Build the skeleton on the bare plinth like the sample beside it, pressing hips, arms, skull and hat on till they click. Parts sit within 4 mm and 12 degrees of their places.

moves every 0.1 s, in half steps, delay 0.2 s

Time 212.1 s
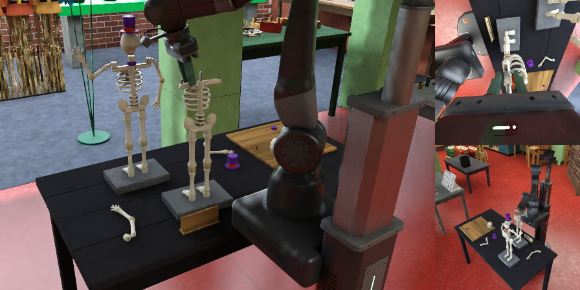C526 R478595547523597512451501587026e541509498

R468494579497478494500
R473510592497474494506
R485532590496472496500
R498552583496470499512
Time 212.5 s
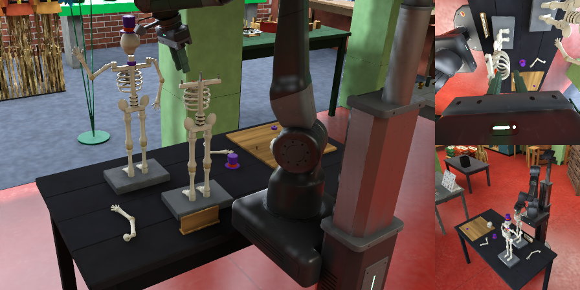C526 R472591559524596514440504580026e534510501

R512568572496472501500
R522578562496474501516
R528582557496480504500
R528584554496488507500
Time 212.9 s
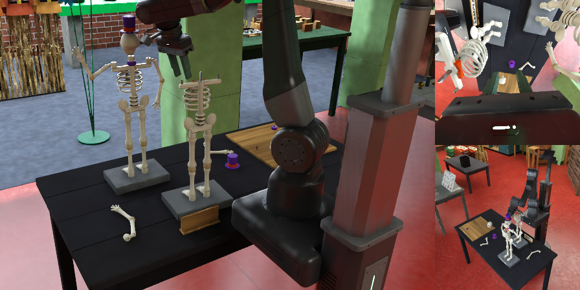C526 R472603576523596515425507566042e524513510

R529582553497494511500
R528582551497500511503
R527578547496506513500
R524574544496510513500
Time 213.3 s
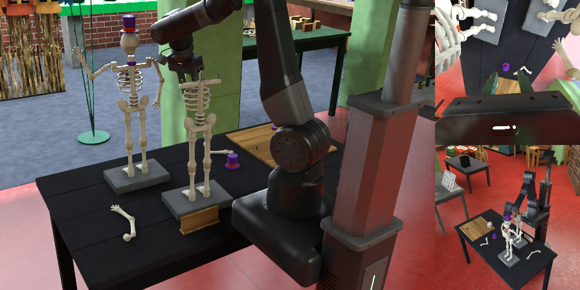C526 R478621588516598513420505559045e520516518

R521558535497510511500
R517540526497508508500
R510520513
R503506503501502501500
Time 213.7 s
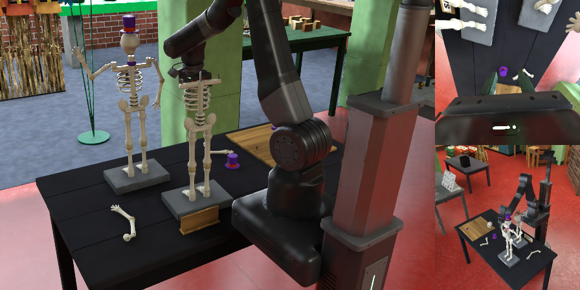C526 R482636597509599509424501564045e516521529

hold
hold
hold
hold
